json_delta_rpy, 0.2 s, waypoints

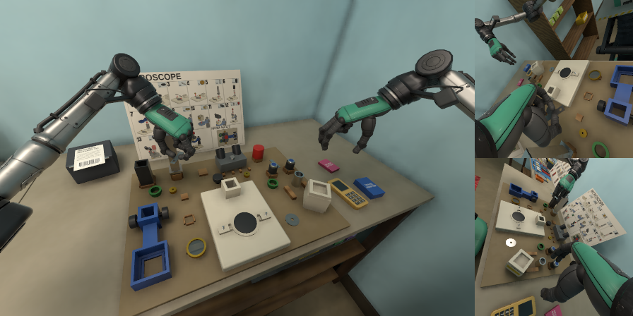R 503 -403 183, 0 -1 -100, 46 89 -1, 65, tips 15 7 125, 24 87 126, 7 87 126, -10 41 66, -21 39 60. L 577 22 143, -1 0 -100, 47 89 -1, 2, tips 18 -34 106, 18 -57 108, 6 -45 63, -10 -43 56, -22 -42 51. Base. Head -14 26. Camera 184 -23 438, 76 -22 -61, -24 -97 5

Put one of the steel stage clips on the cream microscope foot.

{"right": {"position": {"x": -0.1, "y": 0.2, "z": 0.4}, "rotation": {"roll": 0.1, "pitch": 0.0, "yaw": 0.0}, "thumb": {"thumb_x": 0.1, "thumb_y": -0.1, "thumb_z": 0.0}, "index": {"index_x": 0.0, "index_y": 0.2, "index_z": 0.0}, "middle": {"middle_x": 0.0, "middle_y": 0.2, "middle_z": 0.0}, "ring": {"ring_x": 0.0, "ring_y": -0.1, "ring_z": -0.4}, "little": {"little_x": 0.4, "little_y": 0.1, "little_z": -0.6}}, "left": {"position": {"x": -24.3, "y": -54.7, "z": -10.5}, "rotation": {"roll": -0.1, "pitch": -0.4, "yaw": -16.0}, "grip": 0.01, "thumb": {"thumb_x": 0.0, "thumb_y": -6.0, "thumb_z": -3.1}, "index": {"index_x": 1.1, "index_y": 5.7, "index_z": -2.9}, "middle": {"middle_x": 0.0, "middle_y": 0.0, "middle_z": -0.1}, "ring": {"ring_x": -0.2, "ring_y": -0.3, "ring_z": -0.1}, "little": {"little_x": 0.4, "little_y": 0.0, "little_z": -0.1}}, "base": {"forward": -0.1, "left": -0.1, "turn_left": 0.0}, "head": {"pan": 0.1, "tilt": 0.0}}
